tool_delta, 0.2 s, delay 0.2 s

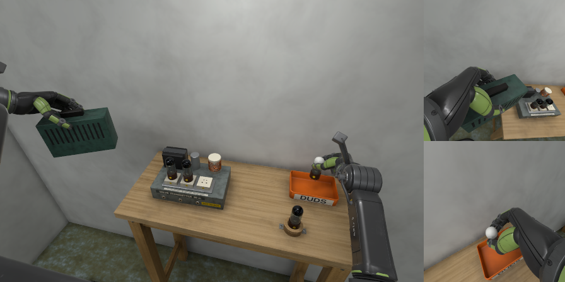R 332 496 559, -39 65 65, 86 0 51, 22, tips 14 28 124, 22 65 125, 5 65 125, -10 43 56, -22 41 51. L -410 317 581, 70 71 1, 0 1 -100, 60, tips 15 -9 125, 21 -85 125, 4 -83 125, -13 -81 122, -28 -86 110. Base. Camera 1443, -2 58 82, 100 3 0

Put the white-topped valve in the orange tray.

R468499524501497501485t504536484i498480493m500483492r500499500l501500500 L501500500500500500485t507435469i500538490m501520495r501508499l500499500 B500500500
